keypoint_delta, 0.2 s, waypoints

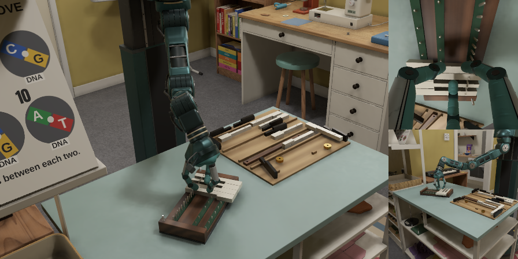R -17 771 1096, 0 100 5, -63 -4 78, 31, tips 0 -23 152, 21 12 152, -21 12 153. Base. Camera 836, -3 47 88, 100 6 0

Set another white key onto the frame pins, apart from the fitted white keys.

R503482502503500497496500504t500497500i502501500m498501500
